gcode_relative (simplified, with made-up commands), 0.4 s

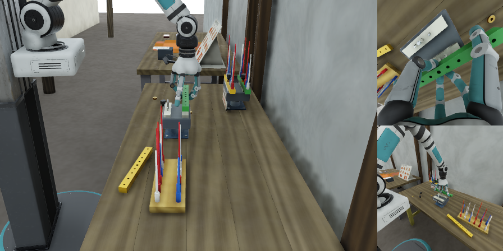R 558 -131 155, 0 0 -100, 99 -17 0, 22, tips 0 -20 147, 89 -29 145, 10 15 147, -11 15 146, -100 -32 140. Base. Camera 361 -1269 561, 16 89 -42, 98 -17 2

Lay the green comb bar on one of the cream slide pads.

G91 G1 X-0.1 Y-0.5 Z-7.3 A0.0 B0.0 C0.0 S6.9
